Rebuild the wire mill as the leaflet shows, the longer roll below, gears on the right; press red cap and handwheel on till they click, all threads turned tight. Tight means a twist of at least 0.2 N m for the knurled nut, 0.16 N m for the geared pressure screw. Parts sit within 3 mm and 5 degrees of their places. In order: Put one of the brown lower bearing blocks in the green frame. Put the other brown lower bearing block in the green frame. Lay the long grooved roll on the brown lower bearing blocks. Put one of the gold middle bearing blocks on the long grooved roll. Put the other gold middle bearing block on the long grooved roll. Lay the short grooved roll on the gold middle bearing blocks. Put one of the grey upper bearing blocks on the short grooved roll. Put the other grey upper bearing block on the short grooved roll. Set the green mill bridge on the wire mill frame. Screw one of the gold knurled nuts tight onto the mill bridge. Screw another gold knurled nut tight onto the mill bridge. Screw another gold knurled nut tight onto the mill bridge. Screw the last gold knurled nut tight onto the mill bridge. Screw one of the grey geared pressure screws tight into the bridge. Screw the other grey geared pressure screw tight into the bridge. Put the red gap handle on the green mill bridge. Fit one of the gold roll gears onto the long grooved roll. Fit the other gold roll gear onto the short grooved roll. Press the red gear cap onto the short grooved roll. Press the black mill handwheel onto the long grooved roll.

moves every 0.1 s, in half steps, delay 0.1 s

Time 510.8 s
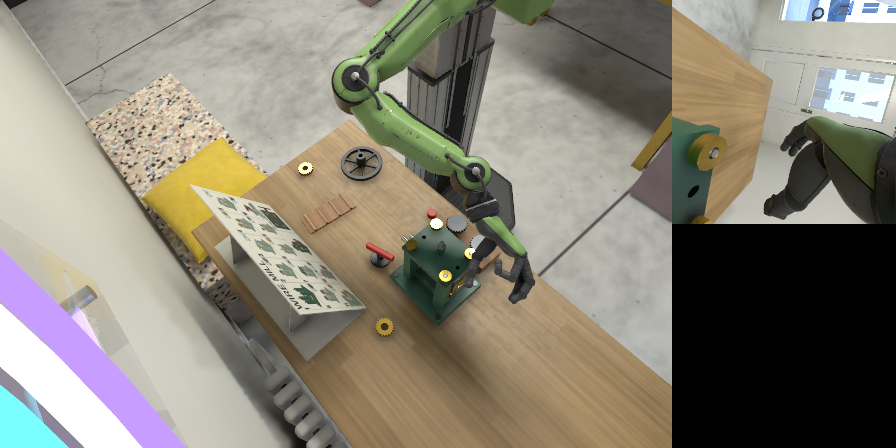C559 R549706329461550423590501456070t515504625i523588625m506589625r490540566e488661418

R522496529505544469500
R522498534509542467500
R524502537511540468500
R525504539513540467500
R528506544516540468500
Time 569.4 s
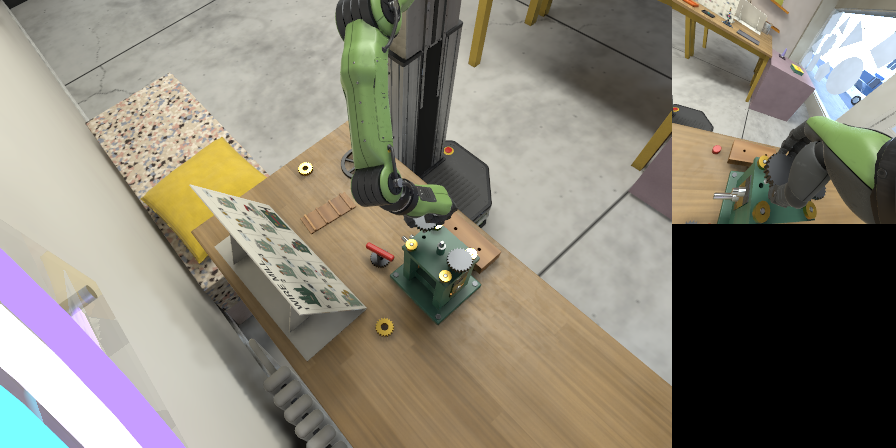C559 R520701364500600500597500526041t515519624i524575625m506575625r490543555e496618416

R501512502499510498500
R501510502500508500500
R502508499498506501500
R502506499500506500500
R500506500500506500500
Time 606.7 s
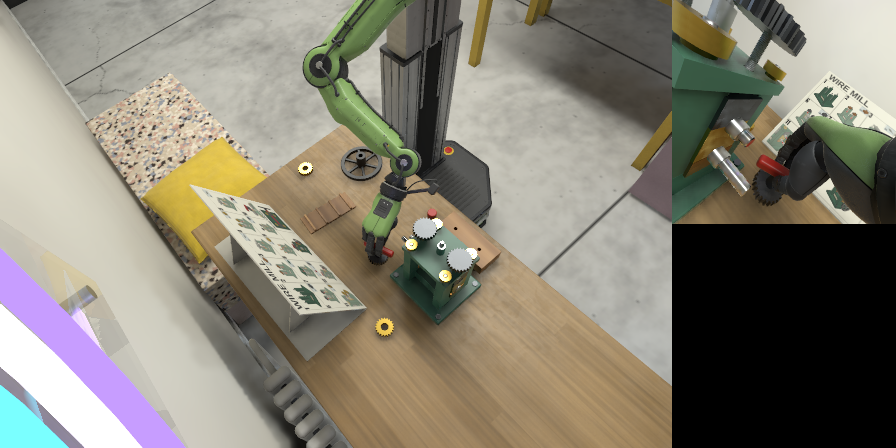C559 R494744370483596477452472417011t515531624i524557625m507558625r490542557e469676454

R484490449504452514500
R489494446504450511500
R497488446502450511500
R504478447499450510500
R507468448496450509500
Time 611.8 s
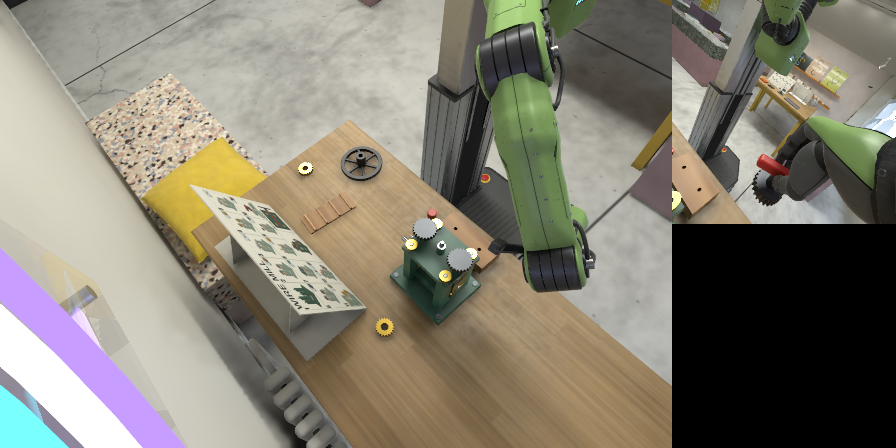C559 R573689344511597522552476582011t515532624i524557625m506558625r490543555e546609370

B508500498
B501500489
B499500474
B499500456
R498500497 B500500443
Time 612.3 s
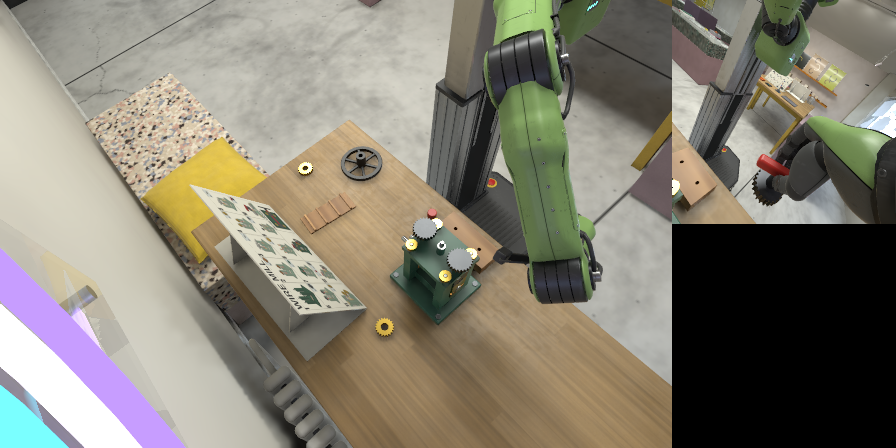C559 R571688341511597521555476580011t515532624i524557625m506558625r490543555e545609367

R496500498 B500500435
B500500433
B500500436
Rt502518494i498489496m500494498 B500500444
B500500457
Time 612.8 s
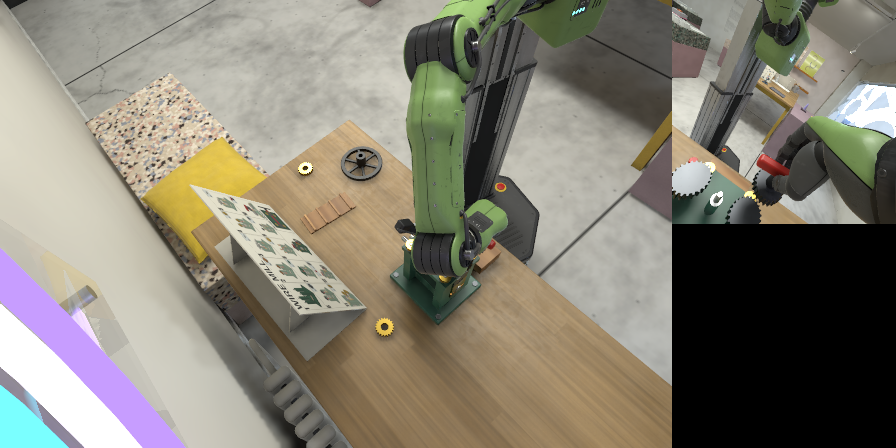C559 R538688350516597518572476565011t515532624i524557625m506558625r490543555e519609381

B500500473
R506498499
hold
hold
hold
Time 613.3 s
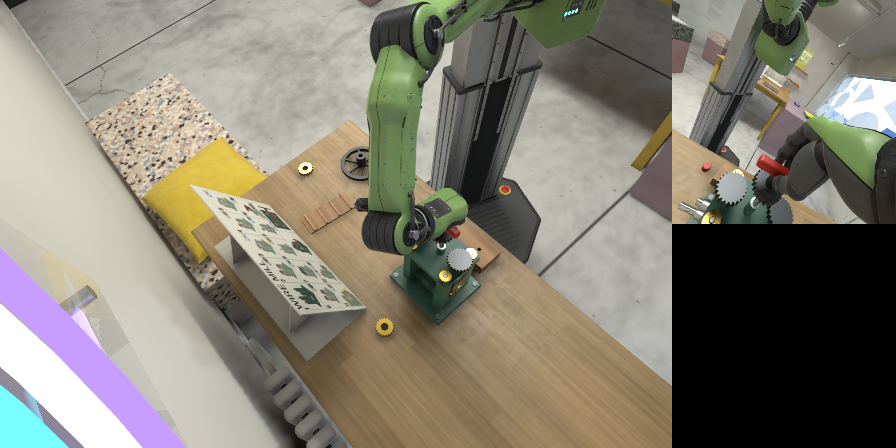C559 R527688355518597516577476559011t515531624i524557625m506558626r490543555e510609388

R500498500
hold
hold
hold
hold
hold
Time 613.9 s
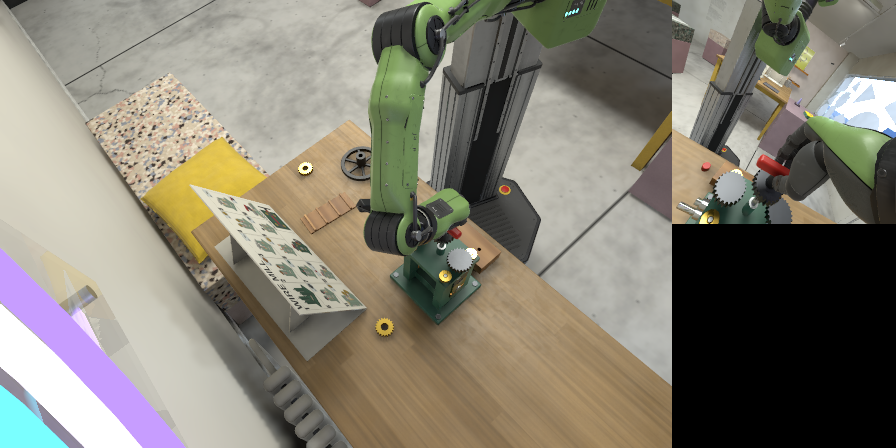C559 R527688355518597516577476559011t515531624i524557625m506558626r490543555e511609388

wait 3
R501496502
R501490502e500490500
R500484500e500486500
Re500490500
hold
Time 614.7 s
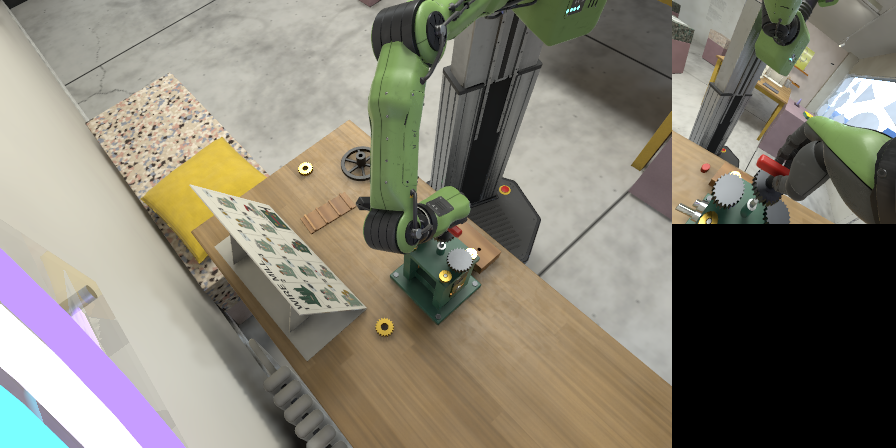C559 R527686355518597516577476559011t515531624i524557625m506558626r490543555e511608388

hold
R503518501497500502500
R505538501493500504500
R504546502493500504500
R504542502493502504500
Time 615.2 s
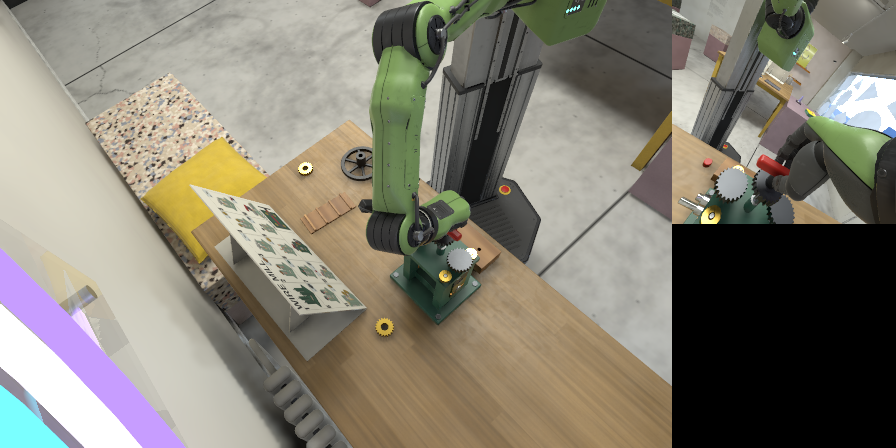C559 R527692355516598514578479559011t515531624i524557625m506558626r490543555e511608388

R504526502
R500506500496500500500
R500498500
R500498500500500500500
hold
hold
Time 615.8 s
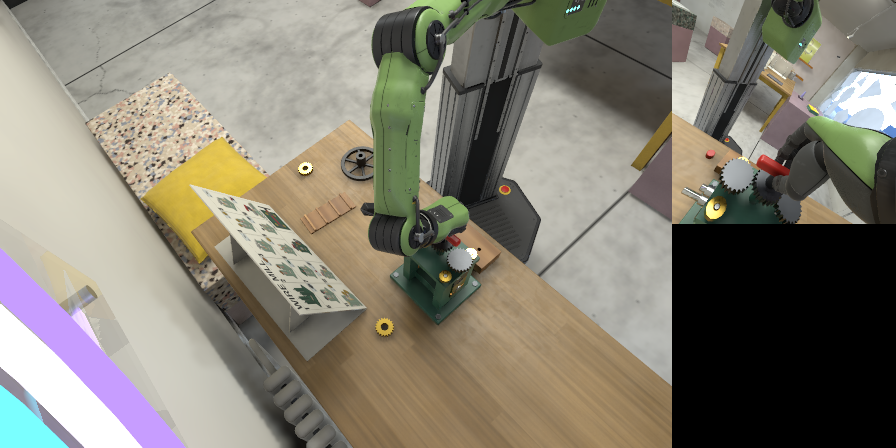C559 R527697355515598511578482560011t515531624i524557625m506558626r490543555e511610387

hold
R503496501
R503494501
hold
R500496500
Rt504518494m499493496
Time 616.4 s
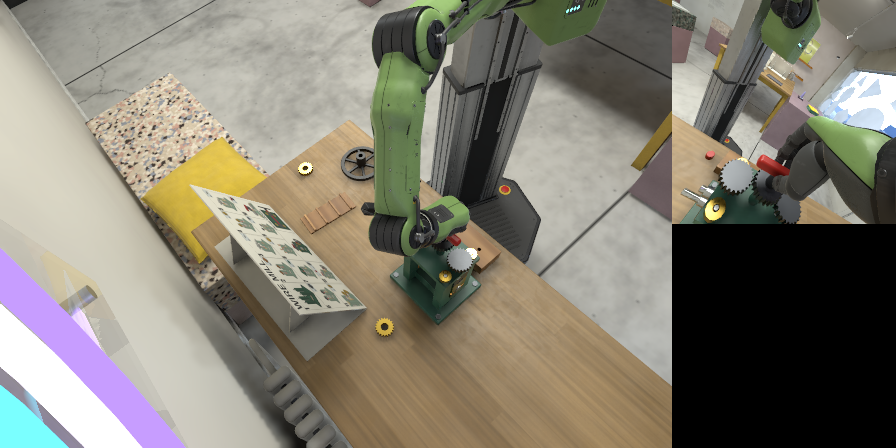C559 R528696355515598511578481560011t515531624i524557625m506558626r490543555e511610387

hold
hold
hold
R502498499498500501500m500494498
hold
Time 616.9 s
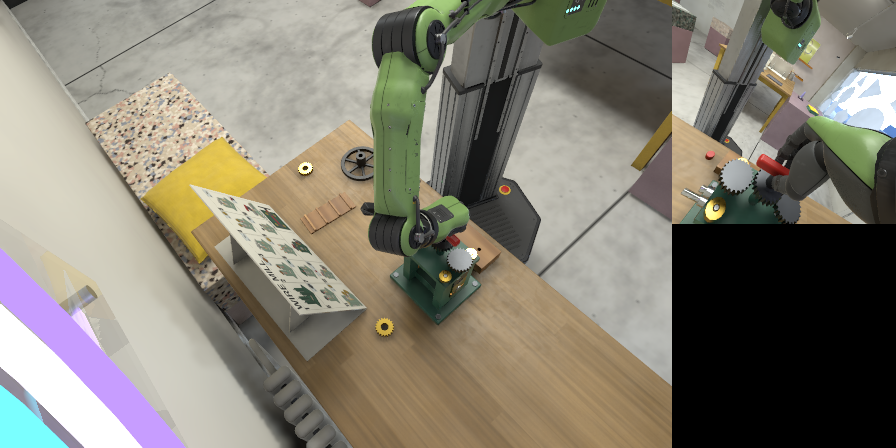C559 R528696355515598511578481560011t516531624i524557625m506558625r490543555e511610387

hold
R501498502
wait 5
R501500502t502518494
R501502502
R500504500
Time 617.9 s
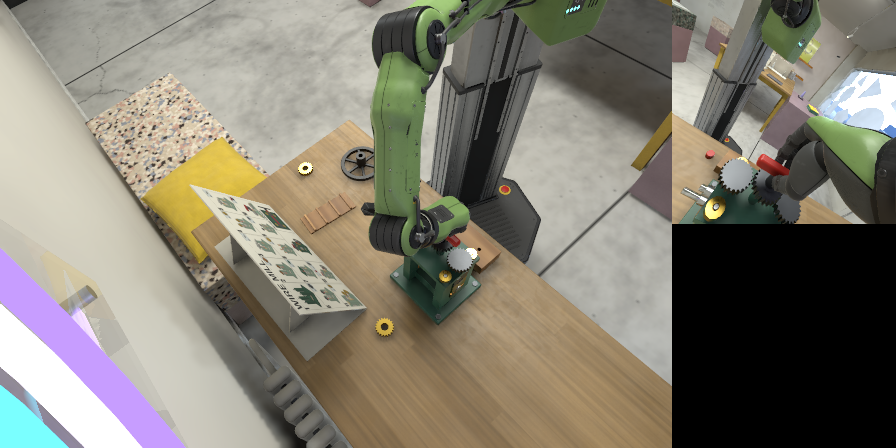C559 R528697355515598510578482560011t516531624i524557625m506558625r490543555e511610387

R500504500
R500506500e500506500
R503506501e500510500
R502508499e500510500
R500506500e500510500
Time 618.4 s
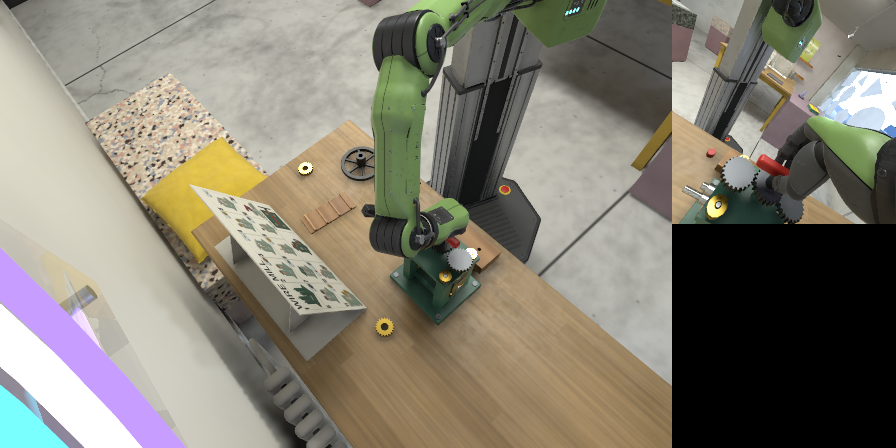C559 R528698355515598510578482560011t515531624i524557625m506558625r490543555e511611387

R500506500e500508500
R500506500e500508500
R501506502e500508500
R500504500e500506500
R502504499e500504500
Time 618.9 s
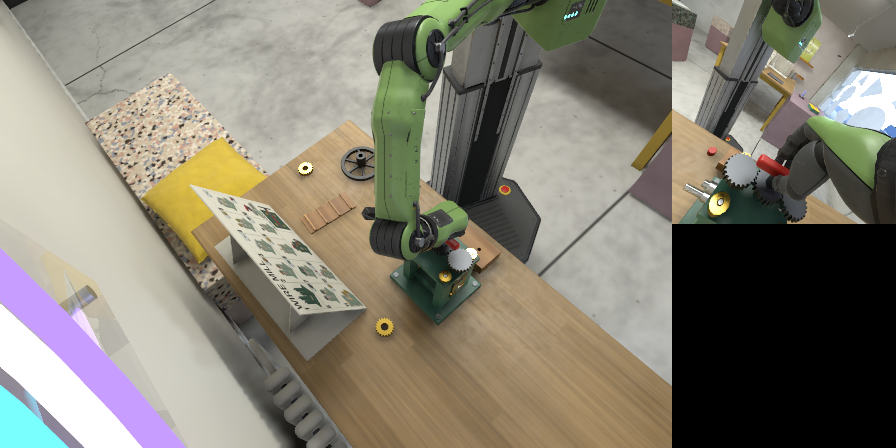C559 R528701355515598510578482560011t515531624i524557625m506558625r490543555e511613387

hold
hold
R500498500
hold
hold
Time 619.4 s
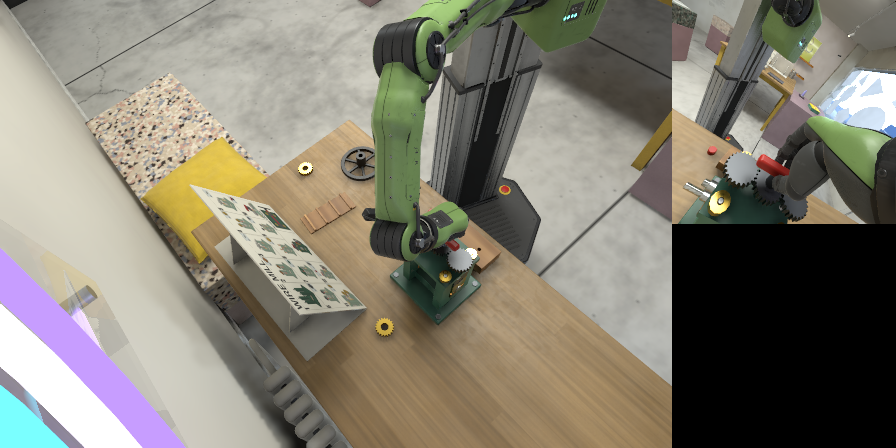C559 R528701355515598510578482560011t515531624i524557625m506558625r490543555e511614387

R501500502t501509498i499494498m500497499
Rt501500500i500499500m500499500
Rt500499500i500502500m500502500
Rt500498500i500503500m500503500
Rt500497500i500504500m500504500
Rt500493500i500510500m500509500r500499503
R500500500t500493500i500511500m500510500r500498506
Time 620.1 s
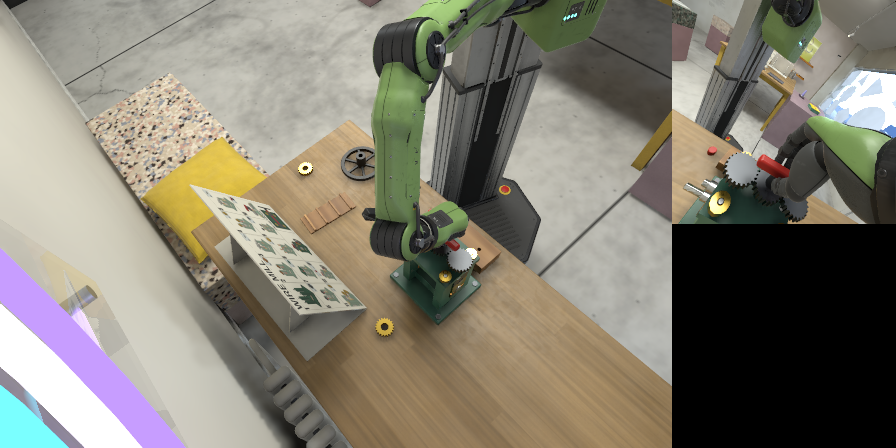C559 R528701355515598510578482560019t515527624i524561626m506562626r490543555e511614387

Rt500496500r500498508
hold
Rr500500504
Rr500500503
hold
hold
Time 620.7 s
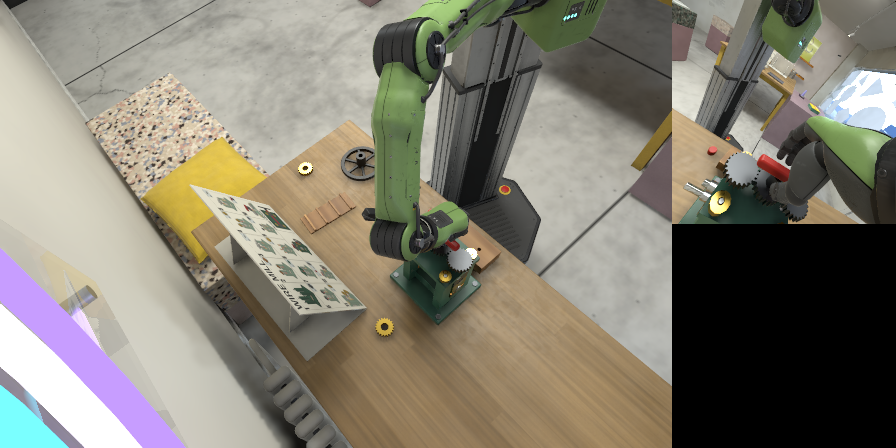C559 R528701355515598510578482560034t515522624i524571625m506571626r490540565e511614387

hold
R499476498503504498500t500492500i499508500m500508500
R490454499506508494500t500488500i499513500m500513500
R454452501507518492500t500489500
R419466508509526492500i500506500
R397494518510532494500
